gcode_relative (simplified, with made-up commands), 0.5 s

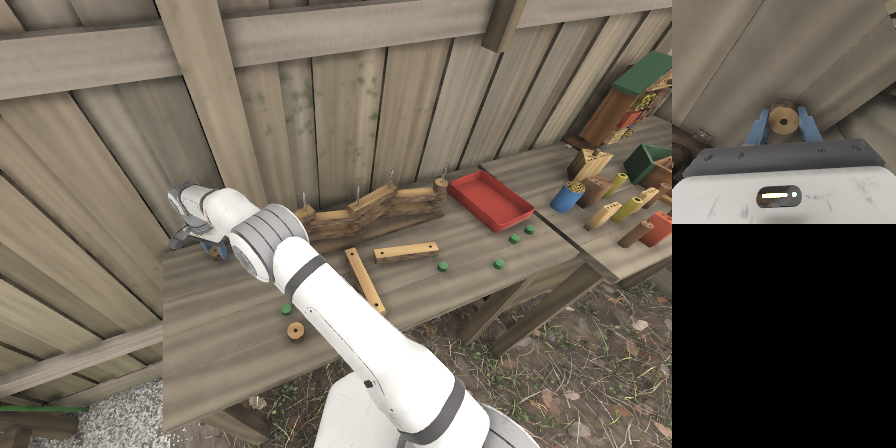R 392 656 19, 0 0 -100, 5 100 0, 38. Base. Head 16 48. Camera -1 172 713, 64 18 -74, 27 -96 0

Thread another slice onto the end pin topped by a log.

G91 G1 X-1.5 Y-5.4 Z53.4 A0.0 B0.0 C0.0 S26.7
